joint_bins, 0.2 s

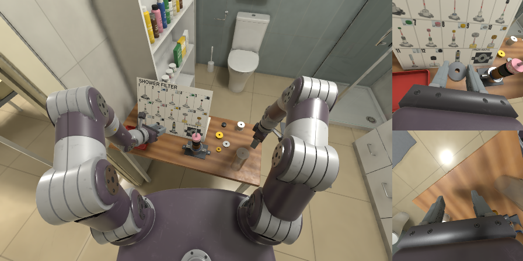R joints 19 32 34 88 0 26 -70, 432 -320 91, 0 0 -100, -77 64 0, 64. L joints 17 9 59 103 129 46 9, 466 182 163, 70 -38 -61, -47 -88 0, 42. Torso joints 732. Base. Head 0 56. Camera 14 -1 816, 56 0 -83, 0 -100 0

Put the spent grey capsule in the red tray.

128 128 128 128 128 128 128 173 148 147 129 110 124 129 127 85 128 128 128 128 128 128
